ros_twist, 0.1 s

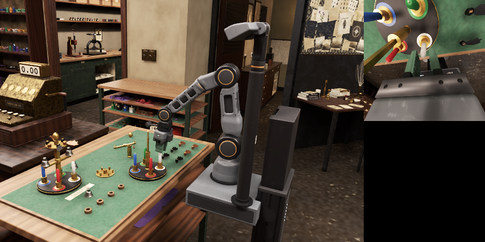R 391 50 133, 14 1 -99, -1 -100 -2, 23. Base. Camera -301 1276 731, 41 -86 -30, -90 -44 4

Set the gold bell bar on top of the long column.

twist: {linear: {x: 0.047, y: -0.088, z: 0.094}, angular: {x: 0.01, y: 0.39, z: -0.81}}
gripper: {position: 0.039}
cmd_vel: {linear: {x: 0.000, y: 0.000}, angular: {z: 0.00}}
